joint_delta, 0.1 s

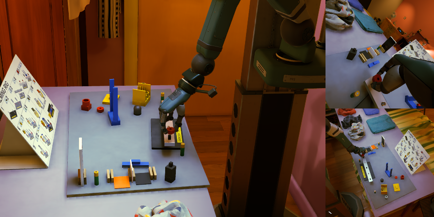R joints 70 36 127 -20 0, 239 -450 115, 0 0 -100, 34 -94 0, 11, tips 15 28 124, 15 64 126, 6 44 63. Torso joints 715. Base. Camera 1562 -646 885, -88 11 -46, 11 99 4

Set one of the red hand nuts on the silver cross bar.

R546484530486499489t501514496i502488497m500500500 B500500500
